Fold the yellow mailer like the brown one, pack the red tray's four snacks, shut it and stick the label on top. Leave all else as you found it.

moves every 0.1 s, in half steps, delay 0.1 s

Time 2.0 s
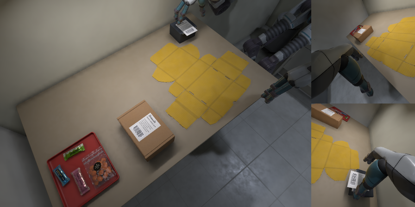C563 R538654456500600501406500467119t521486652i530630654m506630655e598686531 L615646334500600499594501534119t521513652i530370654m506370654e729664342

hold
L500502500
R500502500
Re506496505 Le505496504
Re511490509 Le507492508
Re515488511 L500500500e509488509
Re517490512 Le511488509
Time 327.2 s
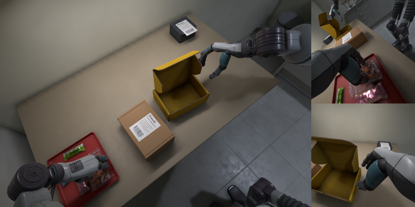C563 R551658373456586476456503590061t522517653i530599655m506599655e701627363 L431684266500600500417500444037t522474654i529414655m506418655e470619166

L498502499t500493500i500507500m500505500
Lt500493500i500508500m500505500
Lt500493499i500508499m500506499
Lt500492499i500509499m500506499
Lt500492499i500509499m500506499
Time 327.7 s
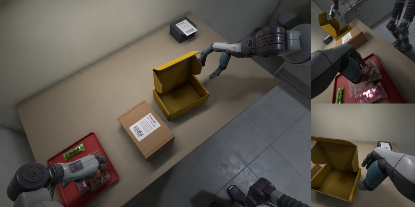C563 R551658373456586476456503590061t522517653i530599655m506599655e701627363 L431684266500600500417500444024t522468654i530422656m506424655e470619166

Li500508499m500505500
Lt500493500i500508499m500505500
Lt500498499i500508499m500506499
Li500508499m500506499
Li500508499m500506499
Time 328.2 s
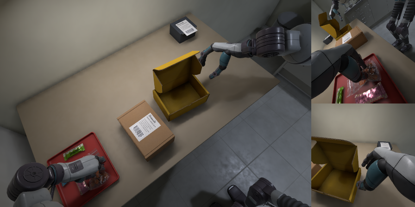C563 R551658373456586476456503590061t522517653i530599655m506599655e701627363 L431684266500600500417500444013t521464654i530431656m506431655e470619166

Li500508499m500506500
Lt500497500m500506500
Lt500494499m500502499
Lt501489498i500506498m500503498
Lt501484496i500507497m501504497
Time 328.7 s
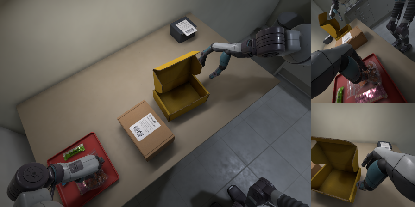C563 R551658373456586476456503590061t522517653i530599655m506599655e701627363 L431684266500600500417500444008t521466654i530438655m506437655e470619166

Lt502485497i499507497
hold
hold
L500504500t502487497i500505498m500504499
L498508499
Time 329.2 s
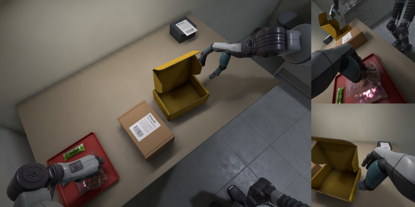C563 R551658373456586476456503590061t522517653i530599655m506599655e701627363 L430684266500600500417500444001t520462653i529442653m506437654e470619166

L498510499t502487497
L498510499m500504498
L500512500t503486497
L501512498
L499512497
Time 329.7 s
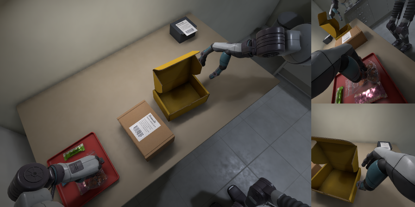C563 R551658373456586476456503590061t522517653i530599655m506599655e701627363 L430685266500600500417500444000t519461653i530443653m506439654e470619166

hold
L498510499
hold
Lm500503499
hold
